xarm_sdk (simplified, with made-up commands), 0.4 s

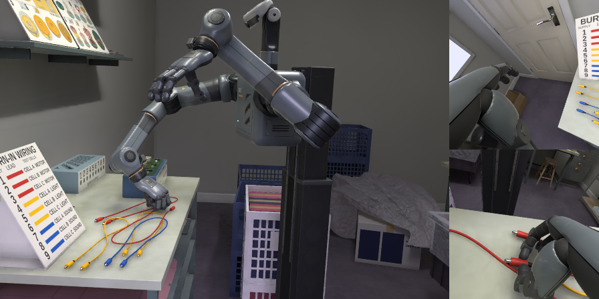R 409 -71 820, -13 -30 -95, -79 61 -8, 1, tips 17 30 108, 24 51 109, 6 44 66, -13 41 59. L 401 421 1235, 1 0 -100, -79 -62 -1, 96, tips 17 37 106, 32 -130 106, 6 -131 107, -21 -131 103. Base. Camera 545 1574 1307, -22 -96 -16, -98 21 4
right.set_servo_cartesian([409.5, -70.6, 819.7, -175.1, -18.3, -128.9])
right.set_gripper_position(8)
right.move_thumb(17.3, 30.3, 107.6)
right.move_index(24.3, 51.0, 109.3)
right.move_middle(5.6, 44.3, 65.6)
right.move_ring(-13.4, 41.4, 58.6)
left.set_servo_cartesian([401.2, 421.4, 1234.7, -179.2, -0.4, -51.8])
left.set_gripper_position(850)
left.move_thumb(17.2, 36.6, 106.5)
left.move_index(31.9, -130.2, 106.2)
left.move_middle(5.6, -130.9, 107.2)
left.move_ring(-20.6, -131.4, 103.3)
base.move(0.0, 0.0, 0.0)

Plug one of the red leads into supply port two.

right.set_servo_cartesian([407.0, -76.1, 853.9, -175.1, -18.3, -127.9])
right.set_gripper_position(0)
right.move_thumb(18.4, 38.6, 104.5)
right.move_index(23.2, 41.6, 103.3)
right.move_middle(5.6, 45.3, 63.6)
right.move_ring(-13.4, 42.8, 56.0)
left.set_servo_cartesian([401.5, 421.4, 1234.6, -179.2, -0.4, -51.8])
left.move_thumb(18.0, 36.7, 106.5)
left.move_index(31.6, -130.5, 105.7)
left.move_ring(-20.1, -131.3, 103.4)
